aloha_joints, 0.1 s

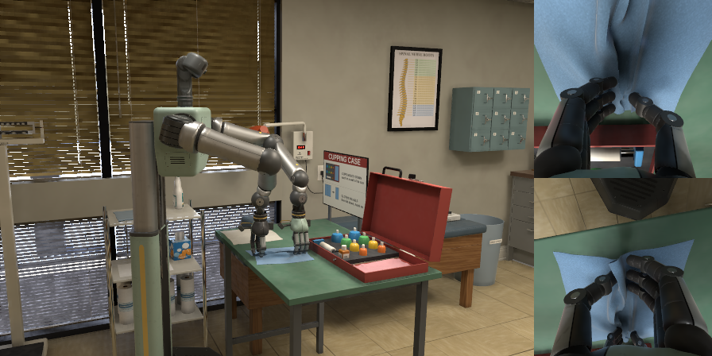R joints 74 9 -115 101 -65 -20 71, 361 2 18, -1 2 -100, -33 94 2, 8, tips 0 -14 143, 23 14 145, 0 12 146, -23 13 146. L joints 78 11 -113 75 -62 -6 83, 527 56 18, 1 0 -100, -31 95 0, 18, tips 0 17 144, 23 -17 146, 0 -19 146, -23 -18 146. Torso joints 834. Base. Camera 464 -1827 631, -4 99 -15, 100 4 0
[1.358, 0.198, -1.981, 1.311, -1.078, -0.101, 1.454, 0.15, 0.000, 0.017, 0.144, 0.023, -0.017, 0.146, 0.000, -0.019, 0.146, -0.023, -0.018, 0.146, 1.297, 0.152, -2.001, 1.760, -1.132, -0.350, 1.247, 0.07, 0.000, -0.014, 0.143, 0.023, 0.014, 0.145, 0.000, 0.012, 0.146, -0.023, 0.013, 0.146, 0.834, 0.000, 0.000, 0.000]

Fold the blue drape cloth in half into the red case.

[1.354, 0.194, -1.985, 1.303, -1.080, -0.099, 1.452, 0.15, 0.000, 0.018, 0.145, 0.023, -0.018, 0.147, 0.000, -0.017, 0.145, -0.023, -0.018, 0.146, 1.301, 0.152, -1.998, 1.762, -1.136, -0.347, 1.248, 0.00, 0.000, -0.008, 0.141, 0.023, 0.010, 0.145, 0.000, 0.009, 0.145, -0.023, 0.009, 0.145, 0.834, 0.000, 0.000, 0.000]
